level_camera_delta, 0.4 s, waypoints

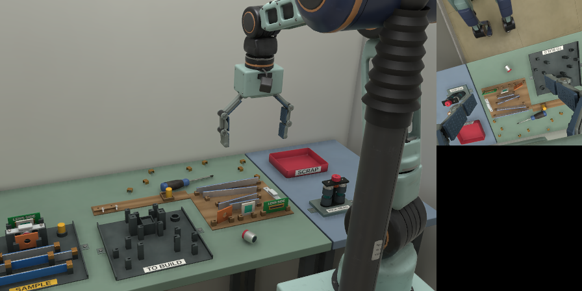R 100 509 1113, 0 100 0, -93 0 -38, 138. Base. Camera 803, 1 43 90, 100 -3 0

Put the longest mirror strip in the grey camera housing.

B511504500
